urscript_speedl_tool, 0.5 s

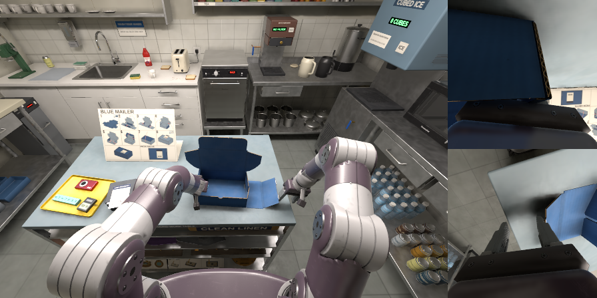R 291 734 440, -18 98 9, -98 -18 6, 58. L -130 741 518, -10 82 57, -98 -16 6, 20. Base. Head 0 43. Camera 1652, 0 69 73, 100 0 0

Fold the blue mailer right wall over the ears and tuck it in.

speedl(in_tool([-0.002, 0.084, -0.026, -0.26, 0.00, 0.02]), a=5) # right
rq_move(99) # right
speedl(in_tool([0.000, 0.000, -0.001, 0.00, 0.00, 0.00]), a=5) # left
rq_move(223) # left
set_base([0.000, 0.000, 0.000])
set_head([0.00, 0.00])
